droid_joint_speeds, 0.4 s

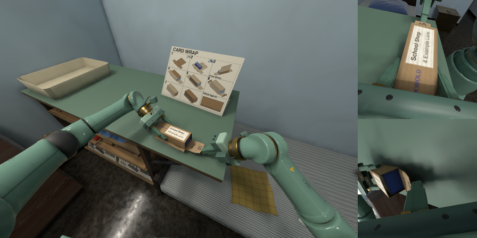R joints 38 28 -36 124 -154 93 49, 465 -41 34, 26 66 -71, -25 -66 -71, 0. L joints 66 35 -54 73 -94 104 -118, 529 123 37, -32 -81 -49, -93 37 0, 62. Torso joints 220. Base. Camera 200 15 456, 70 13 -70, 18 -98 0

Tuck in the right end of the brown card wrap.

[-0.12, -0.13, 0.10, -0.03, 0.09, -0.26, -0.04, 0.82, 0.04, 0.03, -0.06, 0.16, -0.16, -0.11, 0.20, 0.47, 0.000, 0.000, 0.000, 0.000]
